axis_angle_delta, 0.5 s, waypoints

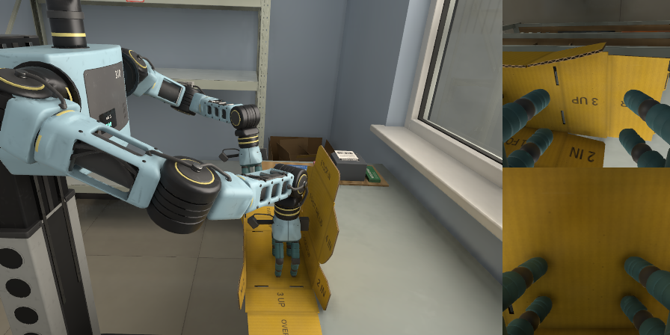R 510 -35 798, 2 0 -100, -3 100 0, 60, tips 19 -38 131, 19 38 131, -19 38 131, -19 -38 131. L 436 182 882, 16 -21 -96, 4 98 -20, 58, tips 19 38 131, 19 -37 131, -19 -37 131, -19 37 131. Base. Camera 411 -719 1331, 1 92 -38, 100 0 3

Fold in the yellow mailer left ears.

right position: 0.2 -0.1 -1.3; rotation: 0.09 -0.99 0.07 1.0; gripper: 4.5; thumb: -0.1 0.8 -0.1; index: 0.0 -0.7 0.0; middle: 0.0 0.0 0.0; ring: 0.0 0.0 0.0
left position: 14.0 5.9 0.1; rotation: -0.51 -0.37 -0.78 6.5; gripper: 6.0; thumb: 0.0 0.1 0.0; index: 0.0 -0.1 0.0; middle: 0.0 -0.1 0.0; ring: 0.0 0.1 0.0
base: 0.0 0.0 0.0
